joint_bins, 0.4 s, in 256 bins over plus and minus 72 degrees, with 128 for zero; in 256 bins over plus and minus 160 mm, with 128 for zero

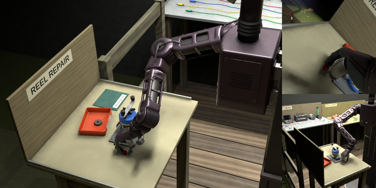R joints 74 -2 -120 91 32 -72 113, 438 117 14, 0 0 -100, 100 9 0, 19, tips 13 23 104, 20 54 106, 5 55 105, -8 34 56, -18 33 50. Torso joints 754. Base. Camera -99 1067 1075, 35 -73 -59, -92 -39 -6

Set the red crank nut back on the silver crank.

128 128 128 128 128 128 128 0 128 128 128 129 125 127 128 123 128 128 128 128 128 128 128 128 128 128 128
